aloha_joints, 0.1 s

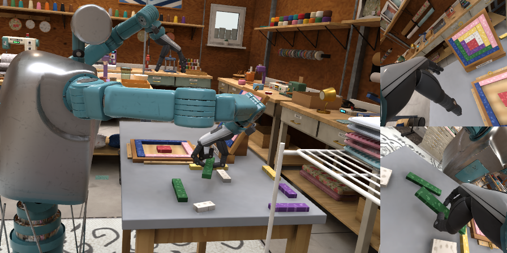R joints 114 59 -104 90 128 -100 -114, 448 -325 54, 0 -1 -100, -82 57 0, 11, tips 18 28 106, 18 65 108, 7 44 64. L joints 138 33 -80 103 88 -98 70, 511 114 311, 0 0 -100, -100 0 0, 96, tips 15 12 123, 21 -106 124, 4 -106 125. Torso joints 176. Base. Camera -106 -1160 411, 48 85 -23, 87 -48 8
[2.403, 0.569, -1.400, 1.803, 1.545, -1.714, 1.227, 1.00, 0.015, 0.012, 0.123, 0.021, -0.106, 0.124, 0.004, -0.106, 0.125, 1.988, 1.028, -1.810, 1.567, 2.232, -1.753, -1.983, 0.12, 0.018, 0.028, 0.106, 0.018, 0.065, 0.108, 0.007, 0.044, 0.064, 0.176, 0.000, 0.000, 0.000]

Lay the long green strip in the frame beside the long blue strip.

[2.400, 0.570, -1.401, 1.804, 1.542, -1.712, 1.228, 1.00, 0.015, 0.012, 0.123, 0.021, -0.106, 0.124, 0.004, -0.106, 0.125, 1.978, 0.987, -1.783, 1.643, 2.285, -1.594, -1.737, 0.00, 0.018, 0.032, 0.104, 0.019, 0.059, 0.105, 0.007, 0.044, 0.064, 0.177, 0.000, 0.000, 0.000]
